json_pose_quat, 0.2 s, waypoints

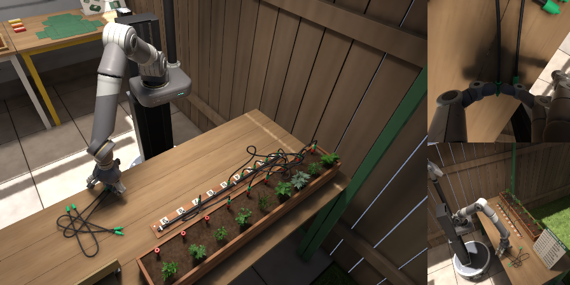R 434 -385 852, -7 -5 -100, -88 -46 9, 5, tips 0 -16 158, 30 111 167, 0 12 160, -30 113 166. Base. Camera 1258 -405 1873, -59 39 -70, 52 85 4
{"arm": {"position": [0.434, -0.385, 0.852], "rotation": [0.040, 0.854, -0.519, -0.018], "gripper": 0.005, "thumb": [0.000, -0.016, 0.158], "index": [0.030, 0.111, 0.167], "middle": [0.000, 0.012, 0.160], "ring": [-0.030, 0.113, 0.166]}, "base": [0.000, 0.000, 0.000]}

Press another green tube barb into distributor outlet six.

{"arm": {"position": [0.442, -0.390, 0.892], "gripper": 0.000, "thumb": [0.000, -0.006, 0.152], "index": [0.030, 0.107, 0.170], "middle": [0.000, -0.004, 0.150], "ring": [-0.030, 0.108, 0.169]}, "base": [0.000, 0.000, 0.001]}
